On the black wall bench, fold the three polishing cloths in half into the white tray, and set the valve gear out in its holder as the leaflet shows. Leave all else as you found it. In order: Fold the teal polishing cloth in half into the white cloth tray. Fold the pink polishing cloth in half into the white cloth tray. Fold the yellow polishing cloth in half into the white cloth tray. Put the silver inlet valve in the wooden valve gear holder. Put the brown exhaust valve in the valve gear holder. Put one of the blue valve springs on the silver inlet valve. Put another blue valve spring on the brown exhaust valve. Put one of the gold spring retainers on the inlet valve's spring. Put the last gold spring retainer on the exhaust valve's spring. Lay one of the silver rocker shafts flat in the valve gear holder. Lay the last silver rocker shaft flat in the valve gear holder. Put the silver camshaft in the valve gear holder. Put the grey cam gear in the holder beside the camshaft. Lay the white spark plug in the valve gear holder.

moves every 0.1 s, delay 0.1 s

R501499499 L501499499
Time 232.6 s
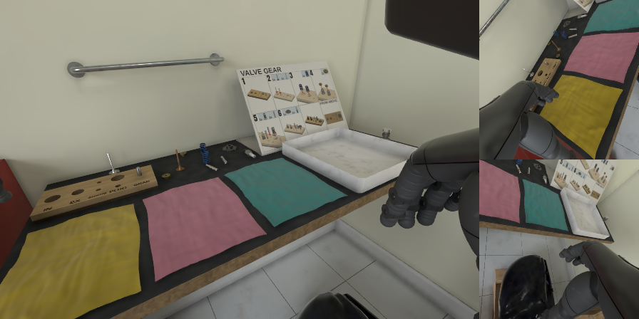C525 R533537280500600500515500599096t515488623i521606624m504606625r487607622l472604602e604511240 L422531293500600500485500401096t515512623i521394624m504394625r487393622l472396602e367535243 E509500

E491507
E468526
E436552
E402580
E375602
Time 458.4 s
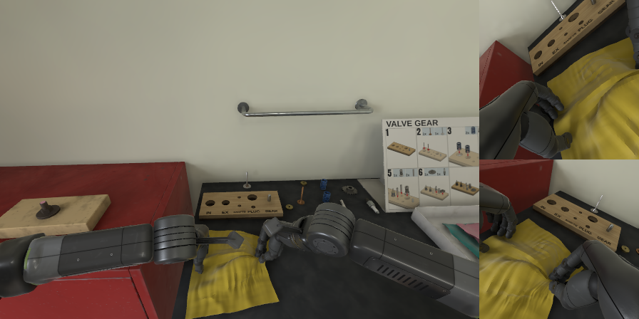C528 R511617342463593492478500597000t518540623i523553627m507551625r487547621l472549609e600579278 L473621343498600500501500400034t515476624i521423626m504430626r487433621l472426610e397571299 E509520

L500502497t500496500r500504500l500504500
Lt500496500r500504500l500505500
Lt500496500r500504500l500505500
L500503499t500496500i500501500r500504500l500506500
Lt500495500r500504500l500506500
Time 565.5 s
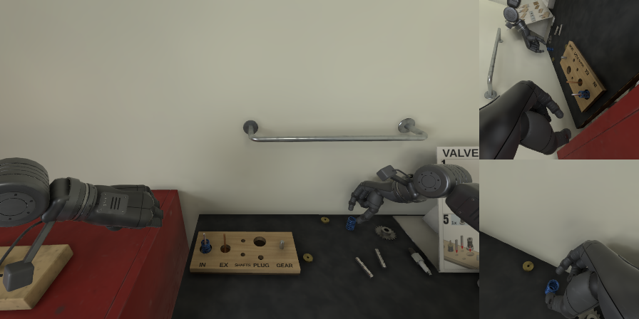C528 R580608370465594500500500600020t515523624i515571625m506543574r490540566l479539560e613572269 L449583337497582557400500495009t515470624i515436626m507456574r490460566l479461560e367559264 E509520

hold
hold
hold
R499499499
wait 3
R500501500
R501504500
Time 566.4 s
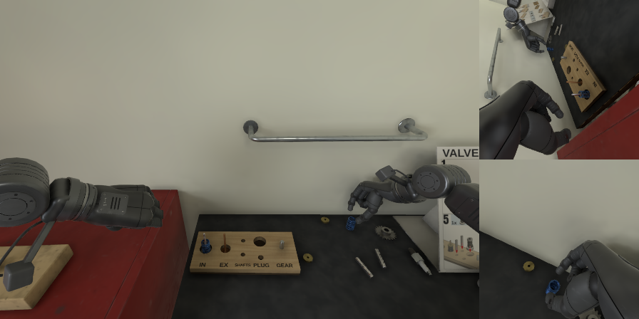C528 R579609370465594500500500600020t515523624i515571625m506543574r490540566l479539560e613573269 L449583337497582557400500495009t515470624i515436626m507456574r490460566l479461560e367559264 E509520

R501509501
R501511501
R501513502500501499500
R502512502
R501510501
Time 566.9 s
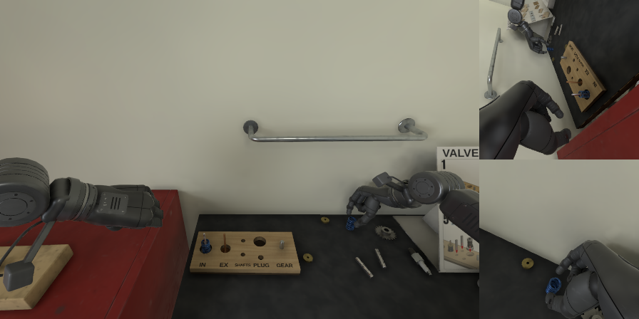C528 R580614371466594500500500600020t515523624i515571625m506543574r490540566l479539560e612575269 L449583337497582557400500495009t515470624i515436626m507456574r490460566l479461560e367559264 E509520

R501506500
R500503500
hold
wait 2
Rt500505500i500494500
Rt500510500i500489500
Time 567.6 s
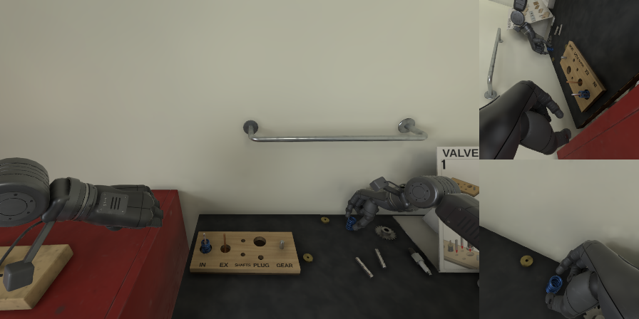C528 R580617371466594500501500600020t515523624i515571625m506543574r490540566l479539560e611576270 L449583337497582557400500495009t515470624i515436626m507456574r490460566l479461560e367559264 E509520

Rt500504499i500495499m500500499r500500499l500500499
Rt500501500i500498500m500500501r499500500l501500500
Rt500501500i500497500l500500501
Rt501505499i501493499m500500498r500500498l500500499
Ri501493498m500500497r500500497l500500497
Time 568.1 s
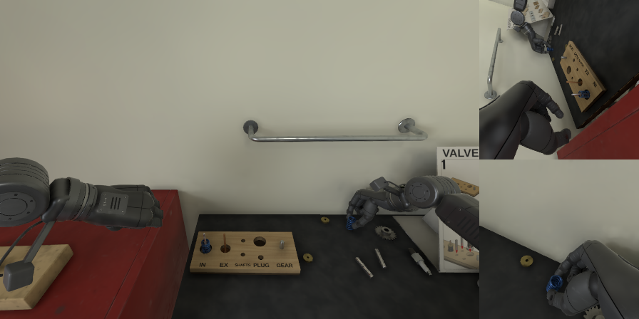C528 R580617371466594500501500600010t515528624i515564626m506543575r490540566l479539560e611576270 L449583337497582557400500495009t515470624i515436626m507456574r490460566l479461560e367559264 E509520

Rt501506499i501494498m500500497
Rt500506499m500500497r500500497l501501497
Rm500500497r500500497
Rm500500497l500501498
hold
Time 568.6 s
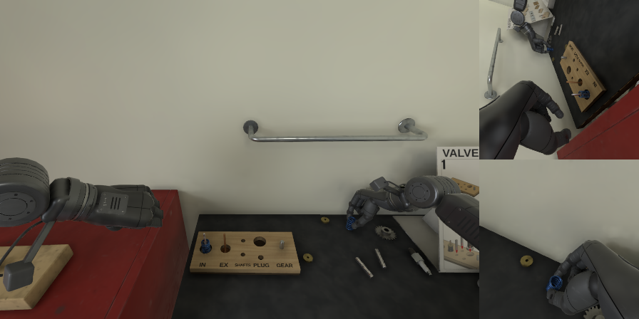C528 R580617371466594500501500600009t515529624i516561625m507543570r490540561l479540555e611576270 L449583337497582557400500495009t515470624i515436626m507456574r490460566l479461560e367559264 E509520

Rm500500497r500501499l500501499
hold
hold
R498493496m500501500r500501499
R495487493
R492478490
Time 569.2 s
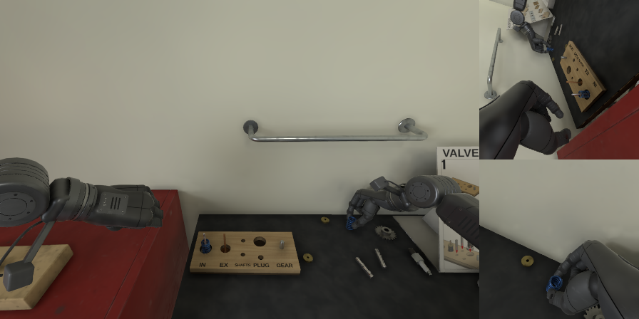C529 R579615370466594500501500600009t515529624i515562625m507544566r490541559l478541554e611576269 L449583337497582557400500495009t515470624i515436626m507456574r490460566l479461560e367559264 E509520

R490473488
R488469486
R488470486
R485474487500498500500
R482478488500496501500
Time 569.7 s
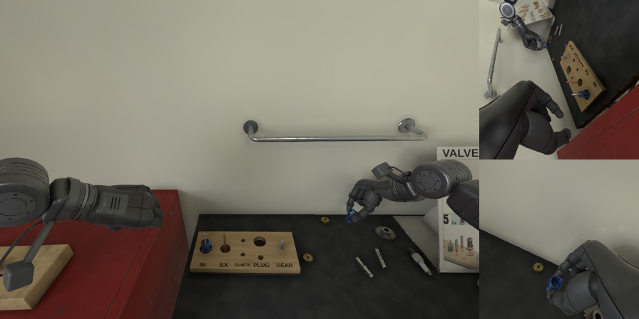C528 R574603365467594501501500600009t515529624i515562625m507544566r490541559l478541554e615572267 L449583337497582557400500495009t515470624i515436626m507456574r490460566l479461560e367559264 E509520

R476485490500495501500e499493503
R472490492500493500500
R468494493500492500500
R467496493499491500500
R466496494500491501500
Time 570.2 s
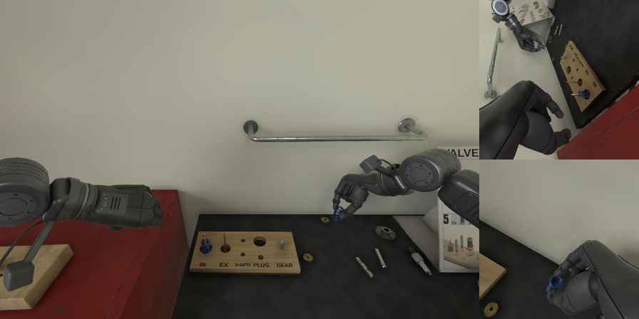C528 R561597361466594497490500599009t515529624i515562625m507544566r490541559l478541554e614569268 L449583337497582557400500495009t515470624i515436626m507456574r490460566l479461560e367559264 E509520

R467496494500491500500
R467497493500490500500
R467496493500490500500
R467496493500491501500e488498511
R466496493500491501500
